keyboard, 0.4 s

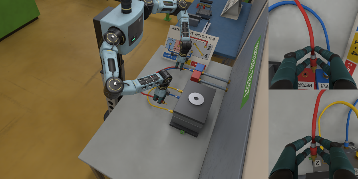R 152 982 730, -4 100 2, 59 1 81, 5, tips 19 -12 132, 19 10 132, -19 15 131, -19 -13 130. L 352 1050 1105, -4 100 2, 41 0 91, 5, tips 19 10 132, 19 -11 132, -19 -13 130, -19 15 130. Base. Camera 1981, -1 77 64, 100 1 0

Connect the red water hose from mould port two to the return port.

R> d24 f27 w7 q3 x5 L> d11 f28 s19 e3 x5
